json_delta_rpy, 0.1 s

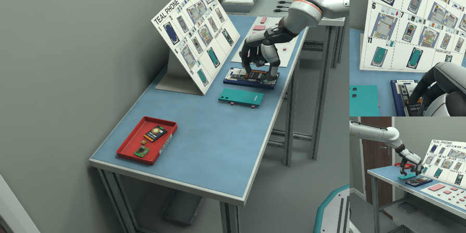R 560 12 45, 10 14 -99, 81 -58 0, 35, tips 21 28 162, 22 105 163, 9 62 106, -14 57 94, -30 55 85. Base. Camera 300 976 710, 41 -66 -63, -90 -41 -15

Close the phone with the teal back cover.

{"arm": {"position": {"x": 2.6, "y": 5.8, "z": 0.0}, "rotation": {"roll": -0.2, "pitch": -0.2, "yaw": -4.3}}}
